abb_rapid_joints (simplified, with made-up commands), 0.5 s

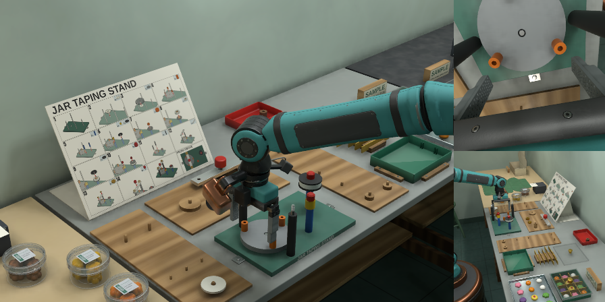R joints -14 -7 118 0 69 -66, 553 119 62, 0 0 -100, -98 18 0, 110. Base. Camera -200 1247 997, 52 -71 -48, -81 -59 0
MoveAbsJ [-13.6,-6.7,117.7,0.1,68.7,-65.8], v10, fine, tool0;
g_MoveTo 110.0;
Set_base [0.0,0.0,0.0];

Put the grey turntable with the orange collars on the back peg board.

MoveAbsJ [-12.1,-6.2,120.7,0.1,65.2,-67.3], v80, fine, tool0;
